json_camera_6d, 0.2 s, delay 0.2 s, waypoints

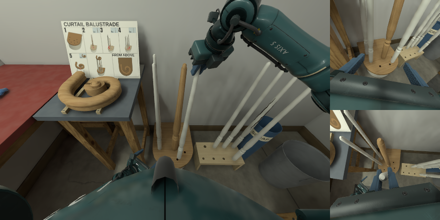R 118 -144 426, -15 27 95, 95 -21 21, 16. L -93 275 678, 50 -19 85, 82 42 -39, 110. Base. Head 0 46. Camera 1037, 0 -70 -72
{"right": {"position": [0.118, -0.144, 0.426], "rotation": [-0.260, -0.939, 0.226, 0.954, -0.214, 0.209], "gripper": 0.016}, "left": {"position": [-0.093, 0.275, 0.678], "rotation": [0.281, -0.889, -0.362, 0.820, 0.418, -0.391], "gripper": 0.110}, "base": [0.000, 0.000, 0.000], "head": [0.000, 0.798]}

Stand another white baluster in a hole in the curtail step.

{"right": {"position": [0.071, -0.145, 0.428], "rotation": [-0.324, -0.922, 0.210, 0.928, -0.267, 0.261], "gripper": 0.000}, "left": {"position": [-0.093, 0.275, 0.678], "rotation": [0.273, -0.890, -0.364, 0.820, 0.413, -0.396], "gripper": 0.110}, "base": [0.000, 0.000, 0.000], "head": [0.000, 0.798]}
